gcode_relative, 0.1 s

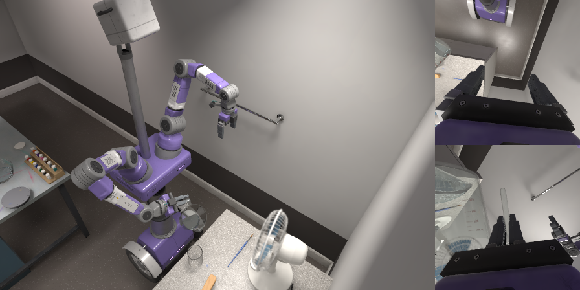R 373 -99 206, 27 92 -29, -81 38 44, 12. L 348 252 400, 0 0 -100, 0 100 0, 94. Camera 1015 -709 1378, -44 59 -68, 79 62 2

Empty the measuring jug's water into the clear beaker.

T1 G91 G1 X-2.2 Y-13.8 Z5.3 A1.4 B2.9 C0.6 S0.0
